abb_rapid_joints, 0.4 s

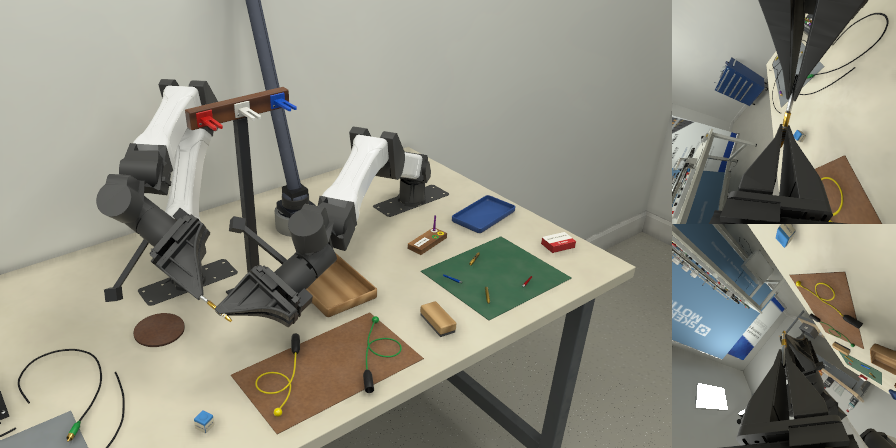R joints -44 -39 143 33 31 -97, 323 -382 167, 85 37 -38, -52 41 -75, 4. L joints 57 64 42 5 68 109, 365 -356 151, 16 -93 -33, -49 21 -84, 6. Camera 1185 -688 824, -71 48 -51, 56 83 -1
T_ROB_R: MoveAbsJ [-43.7,-38.6,142.6,33.1,31.4,-96.8], vmax, fine, tool0;
T_ROB_R: g_MoveTo 4.3;
T_ROB_L: MoveAbsJ [57.0,63.5,42.2,5.1,68.1,108.5], vmax, fine, tool0;
T_ROB_L: g_MoveTo 5.8;

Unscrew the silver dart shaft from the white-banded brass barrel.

T_ROB_R: MoveAbsJ [-43.7,-37.2,141.5,33.5,31.4,-93.7], vmax, fine, tool0;
T_ROB_R: g_MoveTo 20.3;
T_ROB_L: MoveAbsJ [57.0,63.5,42.2,5.1,68.2,108.7], vmax, fine, tool0;
T_ROB_L: g_MoveTo 0.0;
